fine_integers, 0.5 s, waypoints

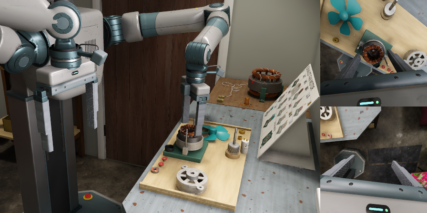R 457 -376 263, 0 0 -100, 0 -100 0, 128. L 531 109 113, 0 -1 -100, 80 -60 0, 93. Base. Camera 994 -867 635, -48 79 -39, 84 53 4
45692,-37620,26301,-31399,25,23,12800,53109,10852,11316,28081,13972,-42,9301,0,0,0

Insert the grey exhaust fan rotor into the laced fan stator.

45690,-37619,26296,-31395,24,22,12800,59575,13711,16510,28145,14019,-135,5071,-7,1,-2
